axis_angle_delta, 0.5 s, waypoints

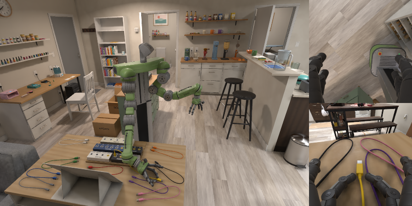R 662 -368 809, 81 42 -41, 47 -89 2, 126, tips 18 -83 142, 18 82 143, -18 16 147, -18 -17 147. L 362 386 942, 0 0 -100, 0 -100 0, 126, tips 18 74 147, 18 -74 147, -18 -74 147, -18 74 147. Base. Camera 1344 -870 1775, -73 54 -43, 61 79 -4

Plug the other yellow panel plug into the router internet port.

right position: -0.1 0.2 -0.6; rotation: 0.63 0.76 0.19 0.7; thumb: 0.0 -0.1 0.0; index: 0.0 0.0 0.0; middle: 0.0 -2.0 -0.6; ring: 0.0 1.5 -0.4
left position: 0.1 -0.1 0.0; rotation: 0.99 0.13 -0.01 0.1
